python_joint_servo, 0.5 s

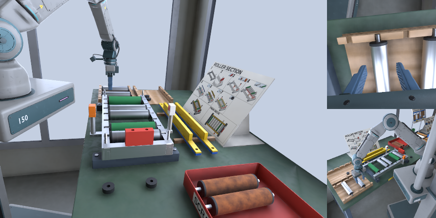R joints -62 46 17 99 -19 37 67, 209 512 75, 0 1 -100, -37 93 1, 55. Torso joints 571. Base. Camera 601 -544 367, -7 94 -34, 99 11 9
arm.servo_j([-1.074, 0.804, 0.289, 1.730, -0.337, 0.648, 1.172])
arm.gripper.move(0.055)
torso.move(0.571)
base.move(0.000, 0.000, 0.000)

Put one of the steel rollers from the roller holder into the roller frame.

arm.servo_j([-1.076, 0.872, 0.266, 1.710, -0.355, 0.598, 1.160])
